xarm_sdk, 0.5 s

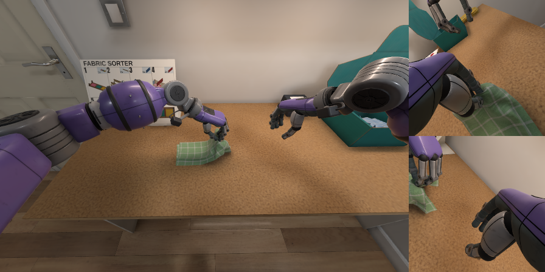R 503 -241 163, 1 1 -100, 94 34 1, 32, tips 15 24 124, 21 70 125, 4 70 125, -13 71 121. L 536 -46 91, 1 -15 -99, -6 99 -15, 0, tips 15 -44 121, 21 -57 124, 4 -58 124, -12 -56 122. Base. Head 0 46. Camera 186 0 463, 70 0 -72, 0 -100 0
right.set_servo_cartesian([503.1, -241.1, 162.7, 179.2, -0.4, 109.9])
right.set_gripper_position(280)
right.move_thumb(14.7, 23.5, 124.3)
right.move_index(20.8, 70.2, 125.4)
right.move_middle(3.9, 70.1, 125.5)
right.move_ring(-12.6, 71.3, 121.3)
left.set_servo_cartesian([535.6, -45.7, 90.6, -171.4, -0.1, -176.4])
left.set_gripper_position(0)
left.move_thumb(15.1, -44.2, 121.0)
left.move_index(21.3, -57.3, 124.3)
left.move_middle(4.5, -57.9, 123.6)
left.move_ring(-12.4, -56.3, 121.8)
base.move(0.0, 0.0, 0.0)
head.move(0.0, 45.9)

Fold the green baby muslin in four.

right.set_servo_cartesian([503.0, -241.0, 162.9, 179.2, -0.3, 109.9])
right.set_gripper_position(279)
right.move_thumb(14.8, 23.3, 124.3)
right.move_middle(3.9, 70.2, 125.4)
right.move_ring(-12.6, 71.3, 121.2)
left.set_servo_cartesian([533.4, 3.3, 102.2, -161.5, -0.2, -175.1])
left.move_thumb(16.2, -49.0, 120.1)
left.move_index(21.0, -52.6, 122.9)
left.move_middle(4.4, -56.9, 123.6)
left.move_ring(-12.4, -55.3, 121.8)
base.move(0.0, 0.1, 0.0)
head.move(0.0, 46.1)
